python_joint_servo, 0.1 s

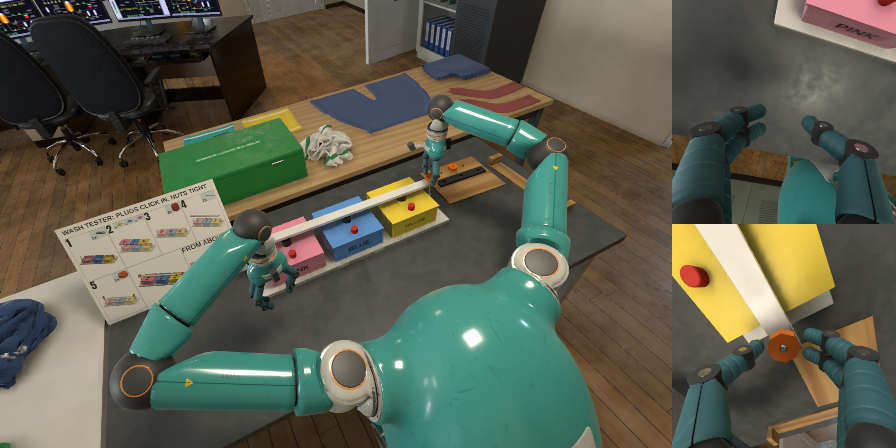R joints 127 81 -78 85 105 -101 61, 558 -321 142, -1 0 -100, 90 -44 -1, 43, tips 0 -31 146, 12 29 147, -12 29 146. L joints 133 101 -71 129 -59 101 -18, 361 277 161, 0 0 -100, 17 -98 0, 39, tips 0 29 146, 12 -28 147, -12 -28 147. Torso joints 336. Base. Camera -132 296 850, 66 -25 -71, -44 -89 -9
right.servo_j([2.221, 1.405, -1.362, 1.492, 1.838, -1.768, 1.069])
right.gripper.move(0.043)
right.move_thumb(0.000, -0.031, 0.146)
right.move_index(0.012, 0.029, 0.147)
right.move_middle(-0.012, 0.029, 0.146)
left.servo_j([2.322, 1.754, -1.232, 2.256, -1.024, 1.762, -0.311])
left.gripper.move(0.039)
left.move_thumb(0.000, 0.029, 0.146)
left.move_index(0.012, -0.028, 0.147)
left.move_middle(-0.012, -0.028, 0.147)
torso.move(0.336)
base.move(0.000, 0.000, 0.000)

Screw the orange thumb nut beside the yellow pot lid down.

right.servo_j([2.224, 1.405, -1.363, 1.489, 1.839, -1.770, 1.147])
right.gripper.move(0.044)
left.gripper.move(0.040)
